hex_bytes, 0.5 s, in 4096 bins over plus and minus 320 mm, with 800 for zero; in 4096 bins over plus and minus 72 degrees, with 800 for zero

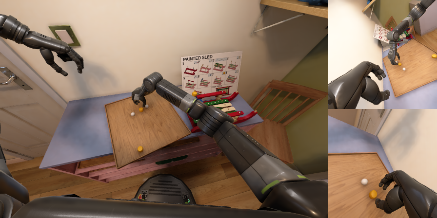R -143 502 447, 0 100 -1, -85 1 52, 33, tips 15 23 124, 24 71 126, 6 70 125, -10 40 66, -22 39 59. L -370 245 396, -1 100 -1, -85 -1 -52, 36, tips 15 -21 124, 24 -72 126, 6 -72 125, -10 -40 66, -22 -40 59. Base. Head 3 49. Camera 578, 0 78 63, 100 0 0

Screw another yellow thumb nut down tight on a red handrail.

8048088367FC802809A6E8008008008008008008008008008008008008008008008027FE7FF800800800A0D800800800800800800800800800800800800800800800800800800800800
